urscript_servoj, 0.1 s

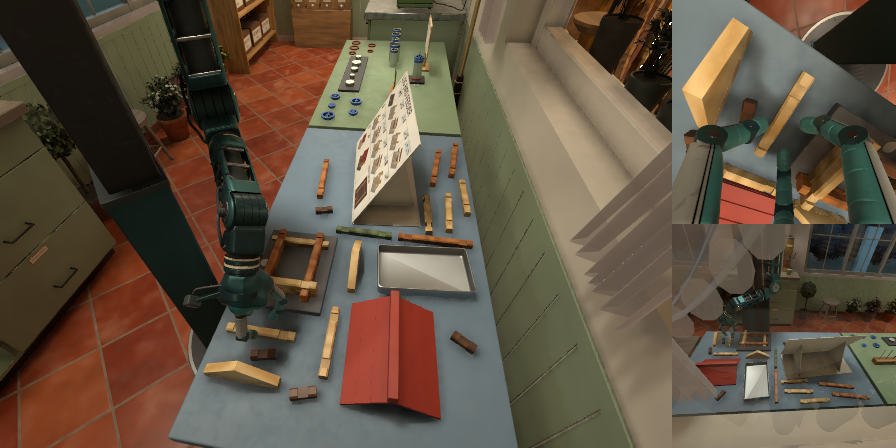R joints 104 -5 85 -27 -48 -137, -34 -302 56, 0 0 -100, 71 71 -1, 44, tips 0 -30 152, 26 15 152, -26 15 153. Torso joints 813. Base. Camera -83 -674 666, 39 58 -71, 82 -58 -3
servoj([1.8186, -0.0843, 1.4884, -0.4644, -0.8300, -2.3876])
rq_move(180)
set_thumb([0.000, -0.030, 0.152])
set_index([0.026, 0.015, 0.152])
set_middle([-0.026, 0.015, 0.153])
set_torso([0.813])
set_base([0.000, 0.000, 0.0000])

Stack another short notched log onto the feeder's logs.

servoj([1.8187, -0.0742, 1.4417, -0.4797, -0.7977, -2.3653])
rq_move(183)
set_thumb([0.000, -0.029, 0.153])
set_index([0.025, 0.015, 0.152])
set_middle([-0.024, 0.014, 0.153])
set_base([0.000, 0.000, 0.0006])
